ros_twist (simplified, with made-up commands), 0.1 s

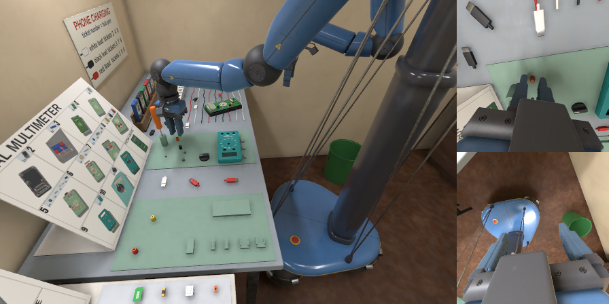R 266 -250 99, 0 0 -100, 0 -100 0, 94. L 595 194 39, 0 0 -100, -100 -7 0, 22. Base. Camera 153 751 509, 30 -70 -65, -93 -36 -4

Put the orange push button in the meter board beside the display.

right_twist: {linear: {x: 0.000, y: 0.000, z: 0.000}, angular: {x: 0.00, y: 0.00, z: 0.00}}
right_gripper: {position: 0.094}
left_twist: {linear: {x: 0.003, y: 0.000, z: -0.022}, angular: {x: 0.00, y: 0.00, z: 0.00}}
left_gripper: {position: 0.022}
cmd_vel: {linear: {x: 0.000, y: 0.000}, angular: {z: 0.00}}
